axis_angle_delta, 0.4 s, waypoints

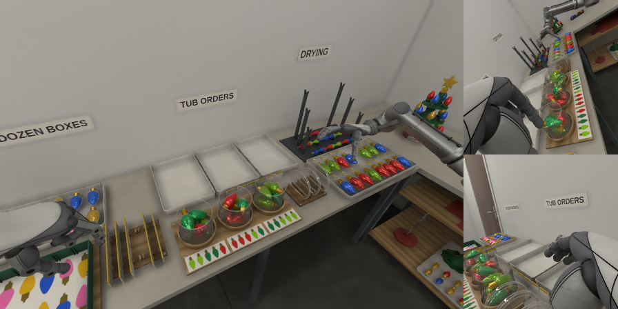R 651 -351 187, -24 72 -65, 83 50 25, 104, tips 7 -22 128, 25 125 126, 6 128 125, -12 131 120. L 521 479 314, 6 -16 -99, -36 92 -17, 28, tips 14 -21 134, 17 -81 136, 7 -47 80, -11 -44 71. Base. Camera 240 332 685, 70 -36 -62, -45 -89 2

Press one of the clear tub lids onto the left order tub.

right position: -0.4 -0.8 -2.5; rotation: 0.57 0.51 -0.65 27.9; thumb: 0.0 -0.7 -0.4; index: 0.0 0.5 -0.2; middle: 0.0 0.3 0.0; ring: 0.0 0.0 0.0
left thumb: -0.1 0.0 0.0; middle: 0.0 0.0 -0.1; ring: 0.0 0.0 0.0
base: 0.0 0.0 0.0
